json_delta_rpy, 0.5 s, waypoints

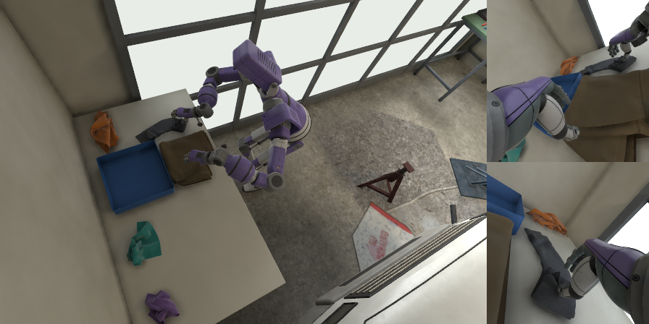R 585 -80 55, 32 -13 -94, 88 -34 34, 37, tips 15 21 124, 21 73 126, 4 73 125, -13 74 122. L 526 265 164, 15 -8 -99, -85 50 -17, 51, tips 15 -14 124, 21 -80 126, 4 -80 126, -12 -81 122. Base. Camera 601 943 1469, -22 -43 -87, -97 20 15

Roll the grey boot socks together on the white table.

{"right": {"position": {"x": -5.1, "y": 3.1, "z": -6.3}, "rotation": {"roll": -1.4, "pitch": -3.7, "yaw": 0.2}, "grip": 0.39, "thumb": {"thumb_x": 0.1, "thumb_y": 0.3, "thumb_z": 0.0}, "index": {"index_x": -0.1, "index_y": -0.8, "index_z": 0.0}, "middle": {"middle_x": 0.0, "middle_y": 0.1, "middle_z": 0.0}, "ring": {"ring_x": 0.0, "ring_y": 0.1, "ring_z": 0.0}}, "left": {"thumb": {"thumb_x": 0.2, "thumb_y": 0.2, "thumb_z": 0.0}, "index": {"index_x": 0.0, "index_y": 0.5, "index_z": 0.0}, "middle": {"middle_x": 0.0, "middle_y": 0.6, "middle_z": 0.0}, "ring": {"ring_x": 0.0, "ring_y": 0.7, "ring_z": 0.0}}, "base": {"forward": -0.2, "left": 0.0, "turn_left": 0.0}}
